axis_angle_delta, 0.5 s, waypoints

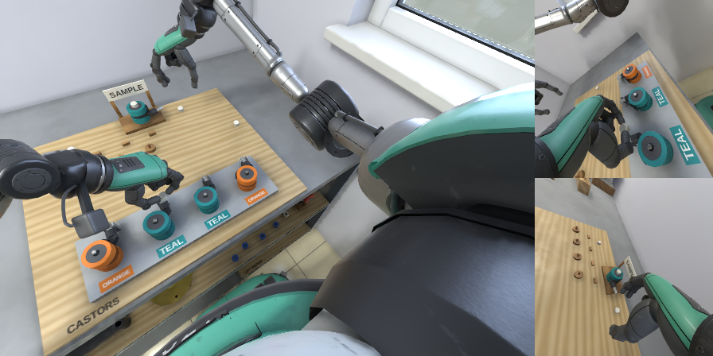R 659 -171 155, 1 0 -100, 64 77 1, 60, tips 15 9 125, 24 84 126, 6 84 125, -10 40 66, -21 39 59. L 397 -10 88, 1 0 -100, -22 98 -1, 4, tips 18 -33 106, 19 -60 108, 6 -44 64, -10 -41 57, -22 -41 52. Base. Camera 116 -44 498, 41 -37 -84, -57 -82 8

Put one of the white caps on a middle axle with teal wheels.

right position: 0.0 0.0 0.0; rotation: -0.87 -0.49 -0.09 0.1; gripper: 6.0; thumb: 0.0 0.0 0.0; index: 0.0 0.0 0.0; middle: 0.0 0.0 0.0; ring: 0.0 0.0 0.0; little: 0.1 0.0 0.0
left position: -3.3 3.4 -0.2; rotation: 0.10 0.41 -0.91 2.4; gripper: 0.0; thumb: 0.1 -0.2 -0.2; index: 0.0 0.5 -0.2; middle: 0.0 -0.1 -0.1; ring: -0.1 -0.1 -0.1; little: 0.0 -0.1 -0.1
base: 0.0 0.0 0.0
